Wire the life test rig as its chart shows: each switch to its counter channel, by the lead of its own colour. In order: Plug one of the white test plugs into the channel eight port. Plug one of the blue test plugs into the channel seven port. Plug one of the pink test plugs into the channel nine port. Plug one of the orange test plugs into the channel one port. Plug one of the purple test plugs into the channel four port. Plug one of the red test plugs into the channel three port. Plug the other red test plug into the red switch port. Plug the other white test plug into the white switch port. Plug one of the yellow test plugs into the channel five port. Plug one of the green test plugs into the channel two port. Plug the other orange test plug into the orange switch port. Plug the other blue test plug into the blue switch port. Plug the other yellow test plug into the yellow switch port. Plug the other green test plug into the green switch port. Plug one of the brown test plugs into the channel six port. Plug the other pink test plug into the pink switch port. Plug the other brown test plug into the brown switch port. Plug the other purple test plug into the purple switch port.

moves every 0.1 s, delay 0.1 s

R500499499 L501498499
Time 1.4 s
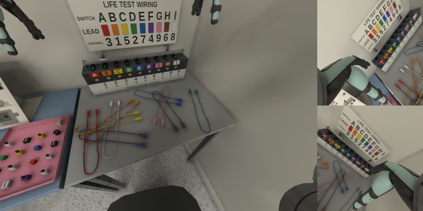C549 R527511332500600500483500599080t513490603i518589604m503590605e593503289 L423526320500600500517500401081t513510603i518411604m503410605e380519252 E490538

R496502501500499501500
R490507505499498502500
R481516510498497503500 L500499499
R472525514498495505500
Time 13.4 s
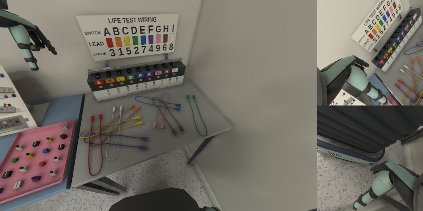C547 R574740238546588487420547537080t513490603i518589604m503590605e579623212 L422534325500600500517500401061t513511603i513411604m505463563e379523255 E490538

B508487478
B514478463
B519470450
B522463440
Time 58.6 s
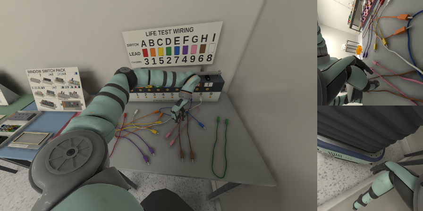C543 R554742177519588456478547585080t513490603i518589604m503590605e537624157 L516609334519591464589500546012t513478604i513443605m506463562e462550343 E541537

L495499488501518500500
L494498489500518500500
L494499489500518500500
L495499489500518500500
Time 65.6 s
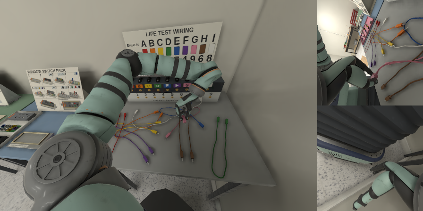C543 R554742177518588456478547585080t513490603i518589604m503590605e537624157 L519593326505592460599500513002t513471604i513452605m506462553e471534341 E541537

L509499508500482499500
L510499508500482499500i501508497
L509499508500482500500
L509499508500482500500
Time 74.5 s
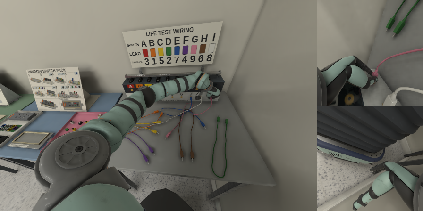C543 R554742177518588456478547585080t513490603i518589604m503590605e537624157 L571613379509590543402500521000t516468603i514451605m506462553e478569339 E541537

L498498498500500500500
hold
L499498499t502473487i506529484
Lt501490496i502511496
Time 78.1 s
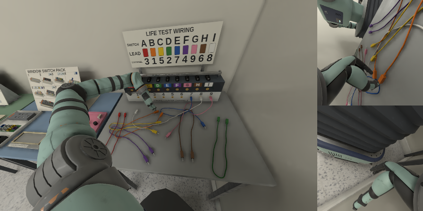C543 R554741177519588456478547585080t513490603i518589604m503590605e538624157 L481613365536592515461500592012t513478604i512443606m505463562e412554330 E541537

L499499498
hold
hold
hold
L503506499500501500500
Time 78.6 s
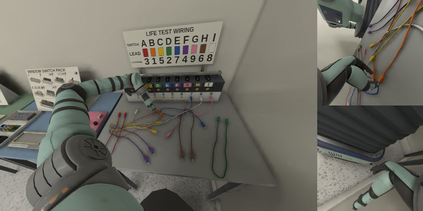C543 R554741177519588456478547585080t513490603i518589604m503590605e537624157 L481614365536592515461500592012t513478604i512443606m505463562e412554330 E541537

L505514499500502500500
L504514499
L501510499
L500506499
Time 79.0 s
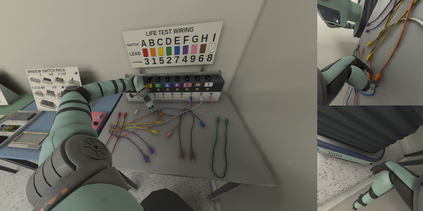C543 R554741177519588456478547585080t513490603i518589604m503590605e537624157 L483619365536592514463500593012t513478604i512443606m505463562e414558331 E541537

L500503499
hold
hold
Lt500497500i500504500
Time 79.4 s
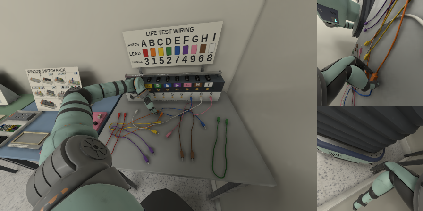C543 R554741177519588456478547585080t513490603i518589604m503590605e537624157 L483622365536592514463500593012t513478604i512443606m505463562e414559331 E541537

Lt500495500i501507500
hold
Lt500495500i501507500
Lt500496500i501507500
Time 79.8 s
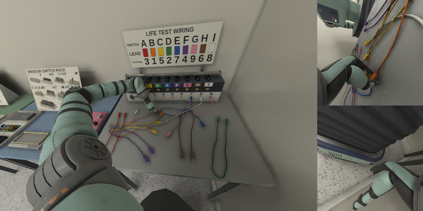C543 R554741177519588456478547585080t513490603i518589604m503590605e537624157 L483621365536592514463500593005t513474605i513449606m505463562e414559331 E541537

Lt500495500i501507500
Lt500497499i501505498
Lt500493497i501509496m500501499
Lt501489496i502512495m500500497
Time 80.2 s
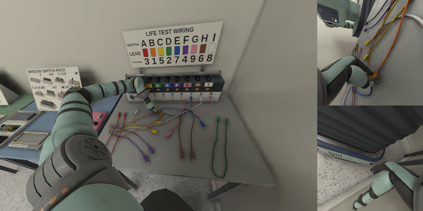C543 R554741177519588456478547585080t513490603i518589604m503590605e537624157 L483621365536592514463500593003t513473605i514452607m505463562e414559331 E541537

Lt501489497i501509496
Lt501491498i501508497m500500497
Lt501495498i501505498m500500497
hold
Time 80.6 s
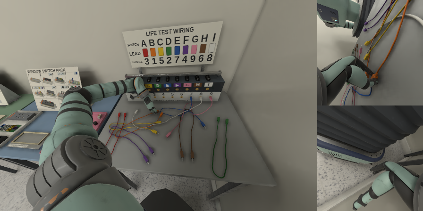C543 R554741177519588456478547585080t513490603i518589604m503590605e537624157 L483621365536592514463500593002t512472605i513452606m505463558e414559331 E541537

Li501505498m500500498
hold
L500497498t501493499i501507498
L500493498t501491498i501508497m500500498
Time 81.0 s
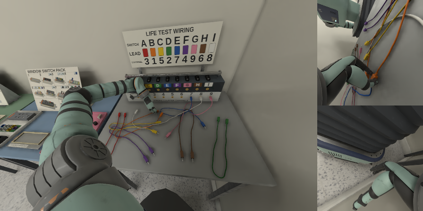C543 R554741177519588456478547585080t513490603i518589604m503590605e537624157 L483621365536592514463500593003t513473604i513452606m505463556e414559331 E541537

L500487499i501509497
L498479500500497500500m500500498
L494476501500494500500m500499498
L488481504500489500500
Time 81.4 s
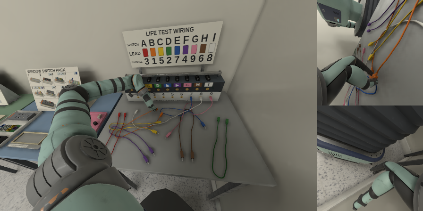C543 R554741177519588456478547585080t513490603i518589604m503590605e537624157 L482615366536592516460500592002t513472604i513452606m505463554e413556330 E541537

L484489506500484500500
L483494507500482500500
L483496507501482499500
L483496508501483499500
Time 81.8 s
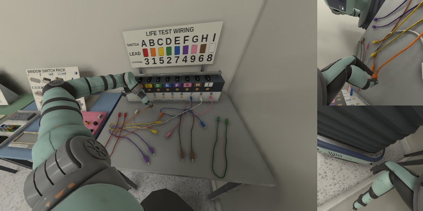C543 R554741177519588456478547585080t513490603i518589604m503590605e538624157 L475611369531592524439500580003t513472604i513452606m505462553e407548326 E541537

L483495507500483500500t502490497i502510497
L483495507500482500500t501491497i501509497
L482496507501482500500t502490497
L482496507501482500500t501491498
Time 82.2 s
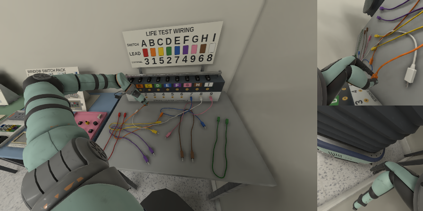C543 R554741177519588456478547585080t513490603i518589604m503590605e538624157 L467610373524592532420500560002t513472604i513452606m505462553e404539322 E541537

L483495507500482500500
L484495507500482500500
L484496507501483500500t501491497
L483496508501483500500
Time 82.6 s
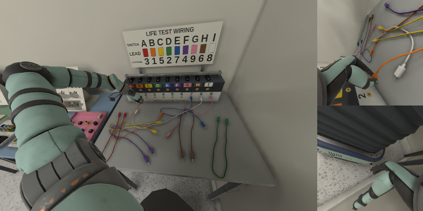C543 R554741177519588456478547585080t513490603i518589604m503590605e538624157 L459609377514592537407500536002t513472605i513452606m505462553e405529318 E541537

L483497509501483500500
L486500510500485500500
L490504510500489500500
L495506509501493500500
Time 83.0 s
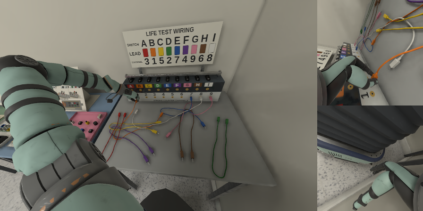C543 R554741177519588456478547585080t513490603i518589604m503590605e538624157 L452610382506592540401500513002t513472604i513452606m505462553e406524317 E541537

L499506508
L500504506500499501500
L501502502t501490497
L501499500t501491498
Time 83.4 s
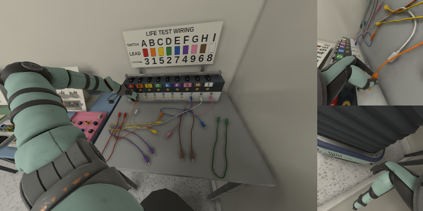C543 R554741177519588456478547585080t513490603i518589604m503590605e538624157 L451613385503592540400500509002t513472604i513452606m505462553e405529318 E541537

hold
Lt501491497
hold
hold
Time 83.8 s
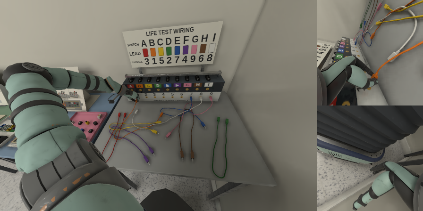C543 R554741177519588456478547585080t513490603i518589604m503590605e538624157 L451613386503592540400500509002t513472604i513452606m505462553e404530318 E541537

L501498502501501500500
L502498504
L502498504
L502498504
